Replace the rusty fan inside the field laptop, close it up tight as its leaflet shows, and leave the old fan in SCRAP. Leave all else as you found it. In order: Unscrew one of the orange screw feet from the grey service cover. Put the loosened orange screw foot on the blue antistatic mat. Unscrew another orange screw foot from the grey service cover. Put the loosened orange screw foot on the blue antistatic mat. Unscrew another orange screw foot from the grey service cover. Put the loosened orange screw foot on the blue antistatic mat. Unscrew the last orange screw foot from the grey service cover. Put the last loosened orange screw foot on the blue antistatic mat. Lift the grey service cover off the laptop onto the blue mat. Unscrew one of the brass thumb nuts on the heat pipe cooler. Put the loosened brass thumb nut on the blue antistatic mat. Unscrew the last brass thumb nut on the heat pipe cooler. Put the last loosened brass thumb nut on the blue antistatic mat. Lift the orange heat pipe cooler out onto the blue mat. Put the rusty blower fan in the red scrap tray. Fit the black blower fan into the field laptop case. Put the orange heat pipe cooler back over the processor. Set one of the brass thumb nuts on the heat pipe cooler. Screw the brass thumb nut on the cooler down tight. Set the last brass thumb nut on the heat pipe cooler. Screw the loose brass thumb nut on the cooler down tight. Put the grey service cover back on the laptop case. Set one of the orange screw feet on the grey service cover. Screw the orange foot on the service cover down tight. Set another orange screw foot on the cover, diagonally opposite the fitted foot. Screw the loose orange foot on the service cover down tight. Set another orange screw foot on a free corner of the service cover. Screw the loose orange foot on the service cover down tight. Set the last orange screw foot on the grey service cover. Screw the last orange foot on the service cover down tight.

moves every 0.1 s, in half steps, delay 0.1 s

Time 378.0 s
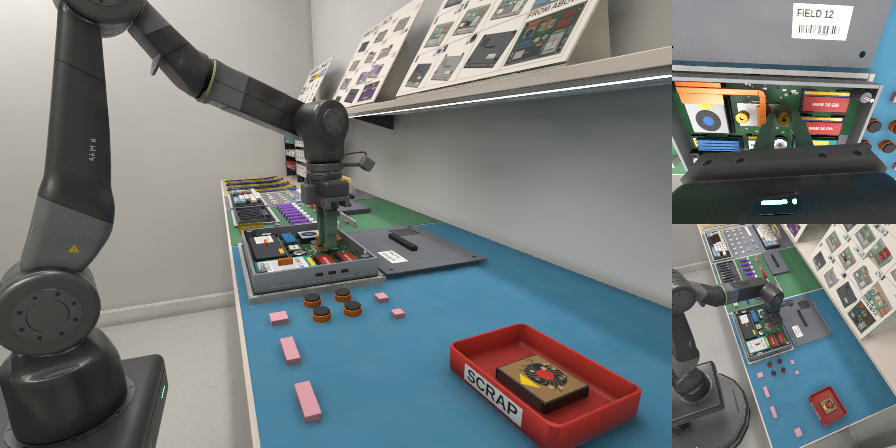C514 R493556424500600500542500409023e420453389

R499498497500558500500
R500500500500598500500
R500500500500618500500
R498500499500622500500
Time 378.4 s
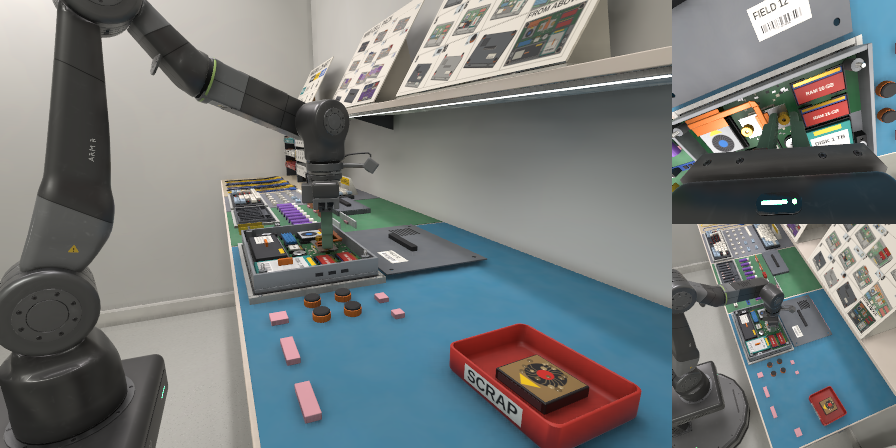C514 R493556424500600500482500402017e420453389

R498500499498622499500
R498500499498622499500
R498500499500622500500
R498500499500622500500
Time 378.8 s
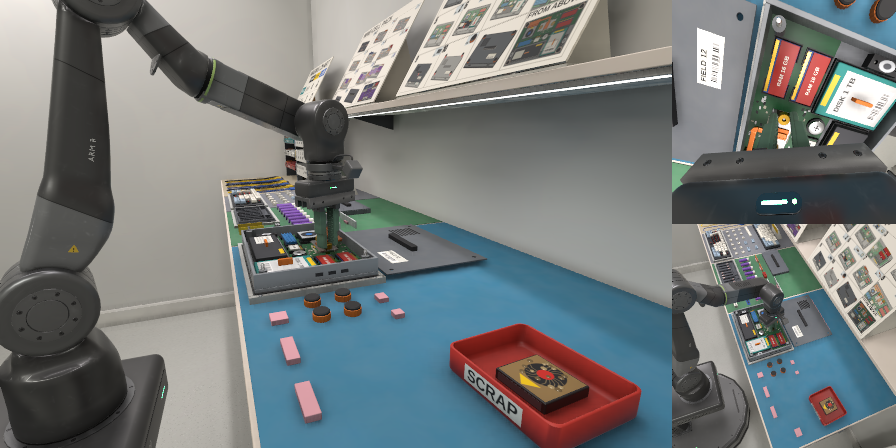C514 R493556424500600500412500453017e420453389

R498500499500622500500
R498500499500622500500
R498500499500622500500
R498500499500622500500
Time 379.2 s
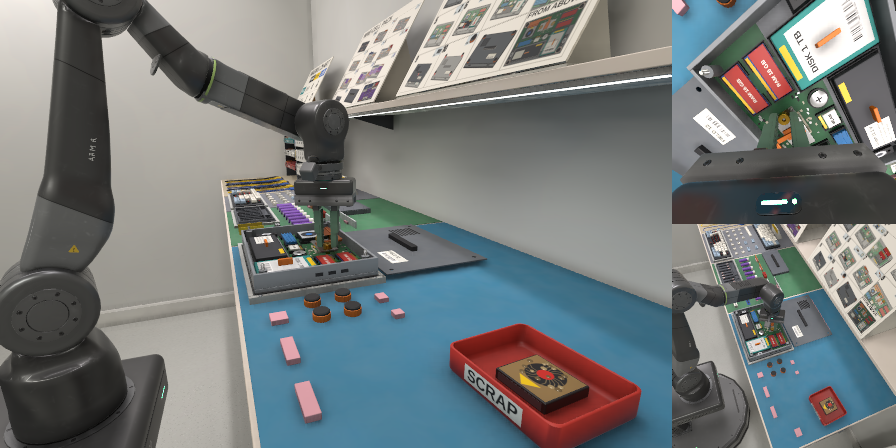C514 R493556424500600500408500539017e420453389

R498500499500622500500
R498500499501622498500
R498500499501622498500
R498500499500622500500
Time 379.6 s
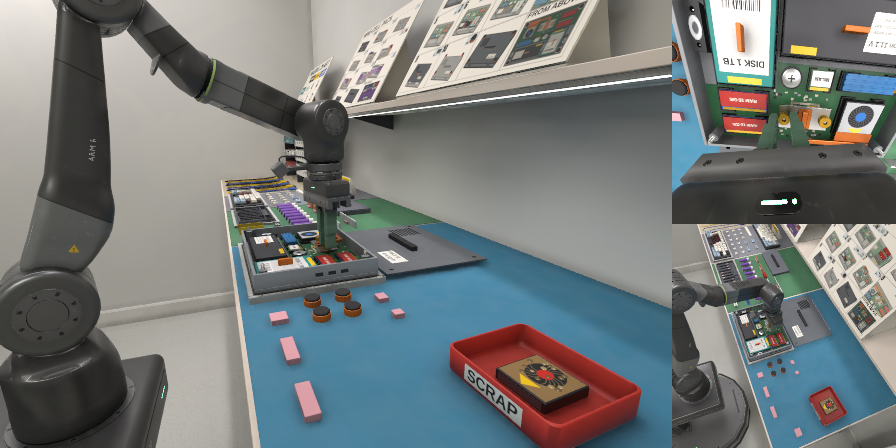C514 R493556424501600500473500596017e420453389

R498500499502622501500
R498500499502622501500
R498500499500622500500
R498500499500622500500
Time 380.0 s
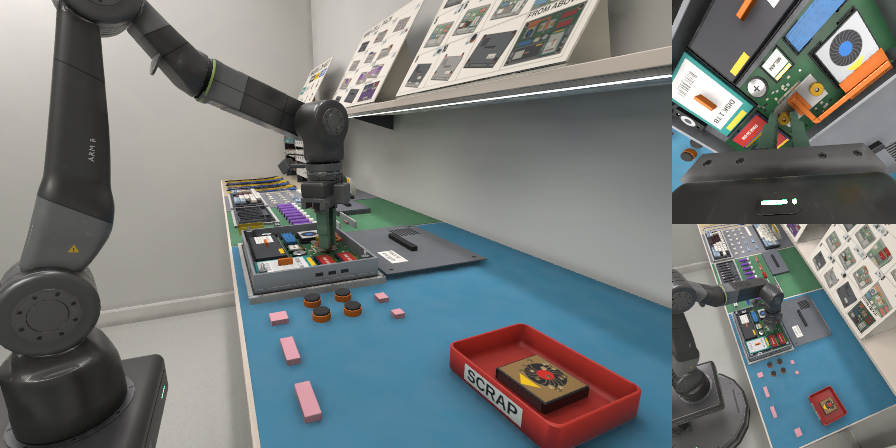C514 R493556424500600500559500581017e420453389

R498500499500622500500
R498500499500622500500
R498500499500622500500
R498500499500622500500
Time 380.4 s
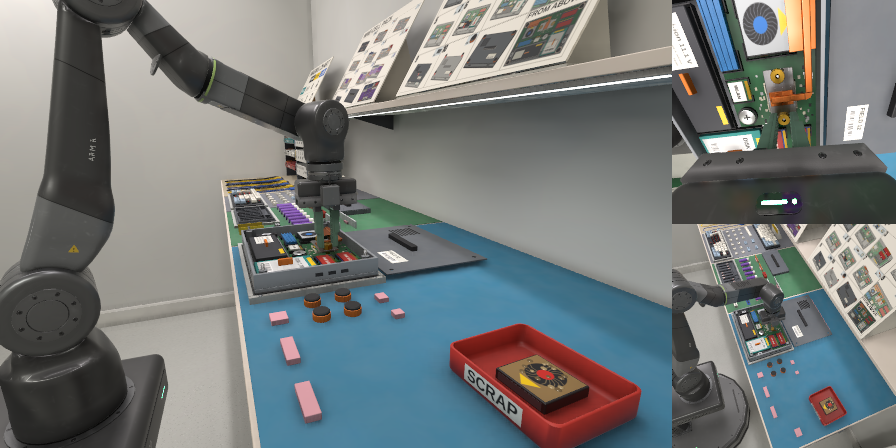C514 R493556424500600500600500505017e420453389

R498500499500622500500
R498500499500614500500
R498500499500572500500
R498500499500528500500
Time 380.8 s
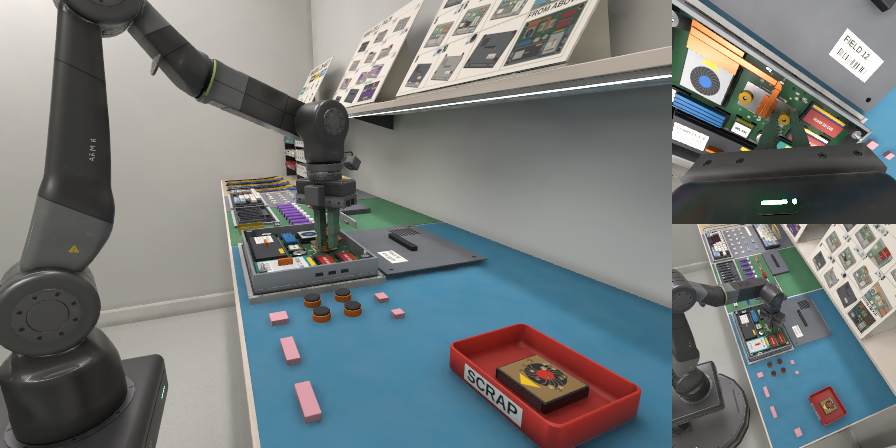C514 R493556424500600500577500436017e420453389

hold
hold
R498500499500494500510
R498500499500480500506
